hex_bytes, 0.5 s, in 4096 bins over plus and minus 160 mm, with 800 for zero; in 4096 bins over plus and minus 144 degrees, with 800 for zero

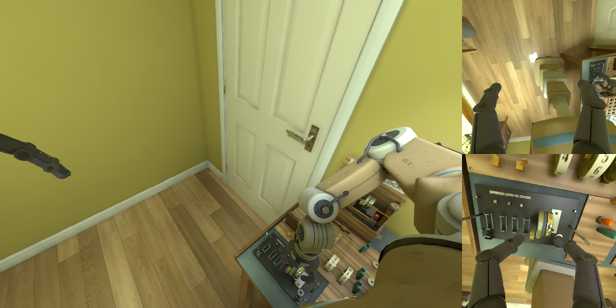R 203 669 220, 1 100 0, 70 0 -71, 50, tips 0 -34 146, 0 33 147. L -332 210 169, 0 100 0, 87 0 50, 126, tips 0 75 146, 0 -74 147. Base. Head -30 40. Camera 740, 0 65 76, 100 0 0

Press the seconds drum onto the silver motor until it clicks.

7F88058CF8007FA7FD98E8008008008008008007FC8017FE800800800000800800800800800800800800800800800
